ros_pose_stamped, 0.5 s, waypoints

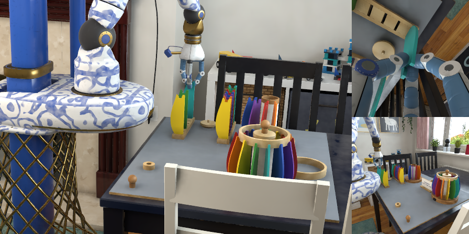R 302 309 148, -1 1 -100, -1 100 1, 1, tips 0 -10 147, 6 5 146, -5 5 145. Base. Camera 632 -1666 640, -18 94 -29, 98 20 4
pose: {position: {x: 0.3022, y: 0.3087, z: 0.1482}, orientation: {x: 0.004, y: -1.000, z: -0.003, w: 0.004}}
gripper: {position: 0.0009}
thumb: {thumb_x: 0.0000, thumb_y: -0.0101, thumb_z: 0.1467}
index: {index_x: 0.0058, index_y: 0.0052, index_z: 0.1459}
middle: {middle_x: -0.0053, middle_y: 0.0053, middle_z: 0.1449}
base: {forward: 0.0000, left: 0.0000, turn_left: 0.000}

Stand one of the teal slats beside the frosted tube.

pose: {position: {x: 0.3812, y: 0.2550, z: 0.2924}, orientation: {x: 0.000, y: -1.000, z: -0.002, w: 0.001}}
gripper: {position: 0.0388}
thumb: {thumb_x: 0.0000, thumb_y: 0.0206, thumb_z: 0.1242}
index: {index_x: -0.0260, index_y: -0.0158, index_z: 0.1121}
middle: {middle_x: 0.0265, middle_y: -0.0158, middle_z: 0.1125}
